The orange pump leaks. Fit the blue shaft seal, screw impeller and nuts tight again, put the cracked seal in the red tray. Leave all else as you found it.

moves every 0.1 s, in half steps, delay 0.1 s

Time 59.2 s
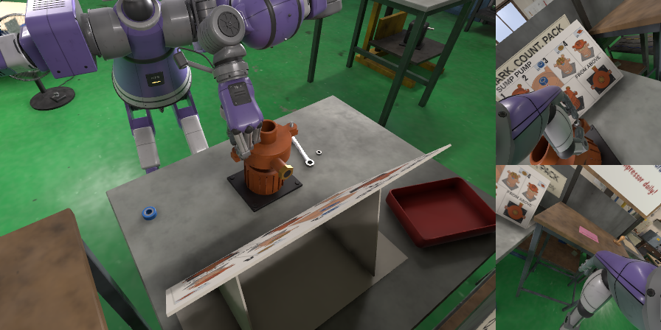C545 R357585342500600500536500407096t515488623i521606624m504606625r487607622e312585409 L493604363501600501464500593009t518471606i518437608m507456565r490458557e540557440

L501502497499602503500t500497500i500499499
L501502497499592503500t500500499i500503498
L501502497499546503500t500498498i501505498m500500498r500499498
L501502497499490503500t500497497i501508497m500500497r500500497e498492501
L501500502500444500500i501506497m500500497
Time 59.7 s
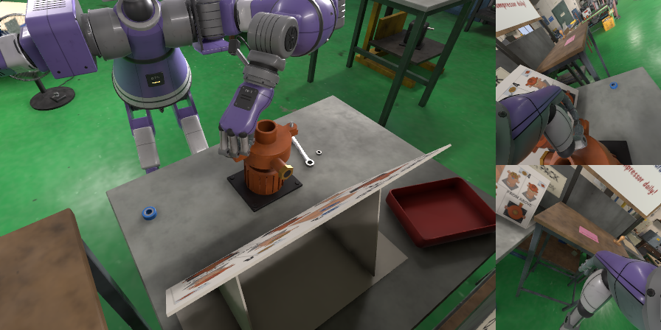C545 R357585342500600500536500407096t515488623i521606624m504606625r487607622e312585409 L493604362500600500552500585002t518466606i518442608m507456574r490460565e545566445

L501500502500418500500t500494498i501506498m500500497r500500497
L501500502500400500500i501507497m500500497r500500497e486484476
L499500503500392500500m500500497
L499500503500386500500m500500497r500500497e456464438
L499502503500382500500
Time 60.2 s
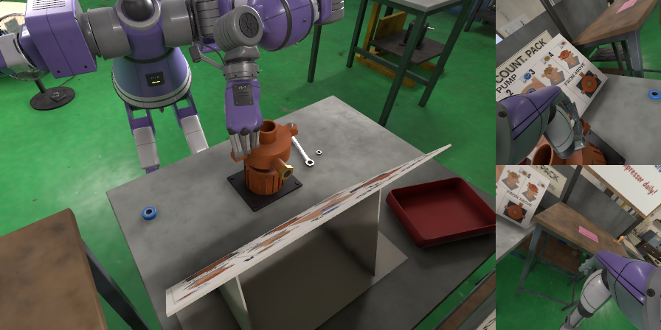C545 R357585342500600500536500407096t515488623i521606624m504606625r487607622e312585409 L493604363500600500490500599001t518466606i518442608m507456569r490460561e541560441

L499502503500382500500m500500497r500499497e430458424
L499502503500382500500
L498502504502382499500m500500497e417468431
L498502504502382499500m500499498r500499499e409460441
L497500502501414497500t501497498i501504498m500500499e428460464
